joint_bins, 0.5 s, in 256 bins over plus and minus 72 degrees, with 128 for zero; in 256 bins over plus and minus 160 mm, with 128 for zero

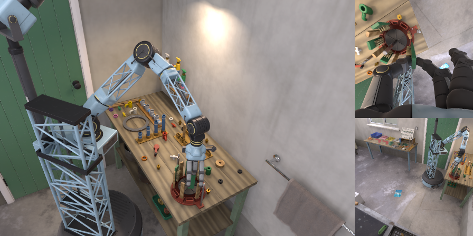R joints 40 44 -65 106 43 59 33, 90 -635 287, -5 -2 -100, -91 -42 5, 3, tips 0 -15 175, 30 94 176, 0 11 177, -30 94 176. Torso joints 526. Base. Camera -801 -874 1291, 75 29 -59, 39 -92 5

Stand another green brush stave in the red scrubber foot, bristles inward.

129 130 130 129 130 126 127 0 128 128 128 128 128 128 128 128 128 128 128 128 128 128 128 128
